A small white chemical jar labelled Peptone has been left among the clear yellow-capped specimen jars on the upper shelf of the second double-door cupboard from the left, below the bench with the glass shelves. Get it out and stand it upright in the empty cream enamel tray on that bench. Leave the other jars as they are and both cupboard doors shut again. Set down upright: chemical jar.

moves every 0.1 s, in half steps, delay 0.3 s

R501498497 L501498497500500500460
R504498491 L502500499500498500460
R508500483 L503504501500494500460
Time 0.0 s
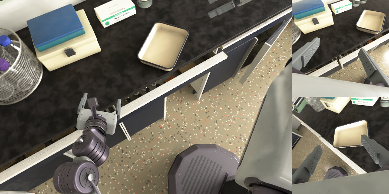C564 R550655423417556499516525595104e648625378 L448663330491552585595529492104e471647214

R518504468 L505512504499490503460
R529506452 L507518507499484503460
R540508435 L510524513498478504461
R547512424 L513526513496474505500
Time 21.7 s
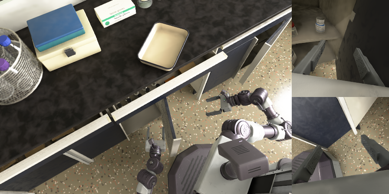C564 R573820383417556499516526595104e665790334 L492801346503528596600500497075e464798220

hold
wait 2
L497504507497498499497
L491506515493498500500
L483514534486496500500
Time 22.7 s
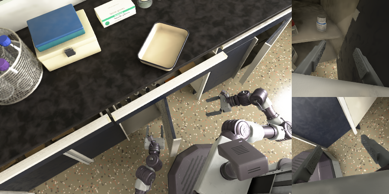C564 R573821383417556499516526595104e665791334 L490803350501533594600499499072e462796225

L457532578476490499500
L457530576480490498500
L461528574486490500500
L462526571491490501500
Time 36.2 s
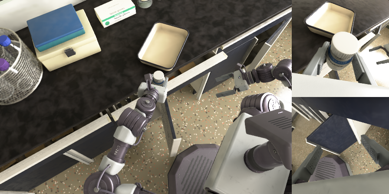C564 R573751383417556499516526595104e665721334 L500701376526545585596500470055e451679259

L498468600
L500480594503500501500
L501498582503500501500
L502518567
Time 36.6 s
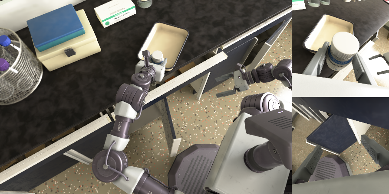C564 R573751383417556499516526595104e665721334 L499692395531546583594499465055e458672275

L501542551
L500560535
L501568521
L501564513
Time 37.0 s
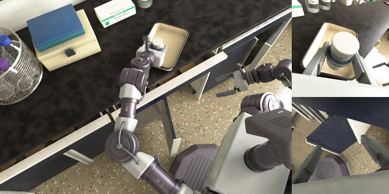C564 R573751383417556499516526595104e665721334 L500693411532545583593500465055e468669288

L501554506
L501540502
L499526498
L499514498
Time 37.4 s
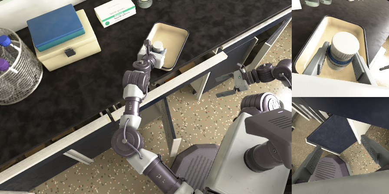C564 R573751383417556499516526595104e665721333 L500706416531545584594500465055e471676293

L501506497
hold
hold
hold
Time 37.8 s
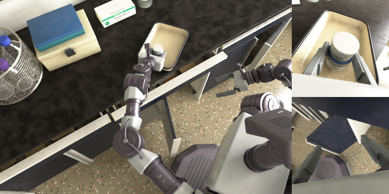C564 R573751383417556499516526595104e665721333 L500711416531545584594500465055e472680293

hold
hold
L500494496
hold
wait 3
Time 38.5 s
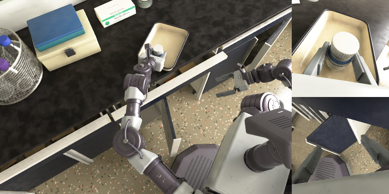C564 R573751383417556499516526595104e665721333 L500711416531545584594500465055e472681293

L503502498
L503506498
L502508496
L501508497
L501508497
L501508497
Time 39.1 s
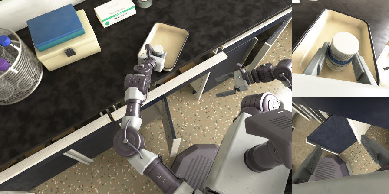C564 R573751383417556499516526595104e665721333 L500712416531545584594500465055e471681293

L502512496
L501498497
hold
hold
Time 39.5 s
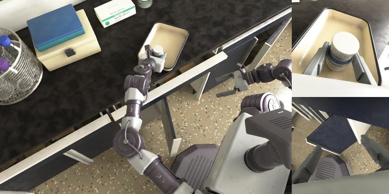C564 R573751383417556499516526595104e665721334 L500713416531544584594500465055e471682293

hold
hold
hold
L501498497500500500529
hold
